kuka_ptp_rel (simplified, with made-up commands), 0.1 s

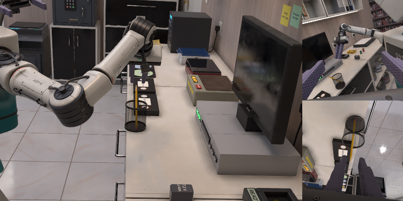R joints 104 97 -75 106 -62 83 149, 412 -405 223, 45 46 -77, -71 70 0, 27. L joints 49 32 5 117 -53 86 -24, 320 110 385, -13 -99 -7, -98 14 -14, 128. Torso joints 336. Camera -455 -1213 632, 70 60 -38, 67 -74 6

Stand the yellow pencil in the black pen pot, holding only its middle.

END
